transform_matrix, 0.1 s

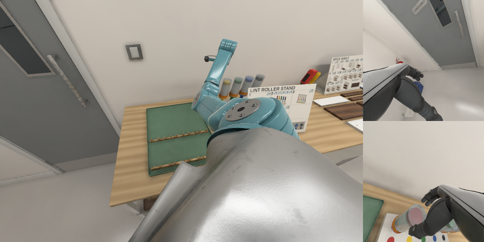R 271 -786 262, 0 1 -100, 30 -96 -1, 67, tips 15 6 125, 22 88 126, 4 88 126. L 458 334 529, 0 0 -100, -100 0 0, 96, tips 15 12 123, 21 -106 124, 4 -106 125. Base. Head -58 46. Camera 78 -69 619, 37 -59 -72, -85 -53 0
right matrix: 0.955 0.296 0.002 0.271 0.296 -0.955 0.012 -0.786 0.005 -0.011 -1.000 0.262; gripper: 0.067; thumb: 0.015 0.006 0.125; index: 0.022 0.088 0.126; middle: 0.004 0.088 0.126
left matrix: 0.000 -1.000 0.000 0.458 -1.000 0.000 -0.001 0.334 0.001 0.000 -1.000 0.529; gripper: 0.096; thumb: 0.015 0.012 0.123; index: 0.021 -0.106 0.124; middle: 0.004 -0.106 0.125
base: 0.000 0.000 0.000
head: -1.015 0.799

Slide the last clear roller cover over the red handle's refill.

right matrix: 0.955 0.296 0.003 0.270 0.296 -0.955 0.013 -0.782 0.006 -0.011 -1.000 0.300; gripper: 0.072; thumb: 0.015 0.003 0.125; index: 0.021 0.091 0.126; middle: 0.004 0.090 0.126
